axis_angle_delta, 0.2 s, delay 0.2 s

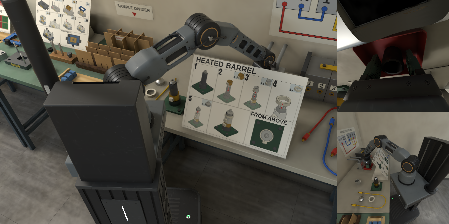R 358 -485 852, 0 0 -100, -47 -88 0, 60. Base. Camera -715 -283 1769, 71 14 -69, 10 -99 -10

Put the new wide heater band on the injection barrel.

position: -0.1 0.1 1.7; rotation: -0.83 -0.56 -0.01 0.2
base: 0.0 0.0 0.0
